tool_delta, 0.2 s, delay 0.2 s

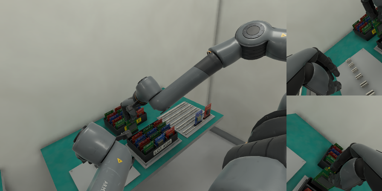R -99 491 617, -4 100 3, -68 -5 73, 0, tips 17 40 123, 24 53 125, 6 53 124, -14 43 56. L -197 466 387, -5 100 6, 63 8 -77, 10, tips 16 -34 123, 25 -60 124, 6 -60 124, -13 -40 67. Camera 643, -5 52 86, 100 9 0

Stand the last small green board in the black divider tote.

R498501505499501502500t502516493i499490496m500492496r500500500 L501500499500500500499t500500500i500500500m500500500r500500500
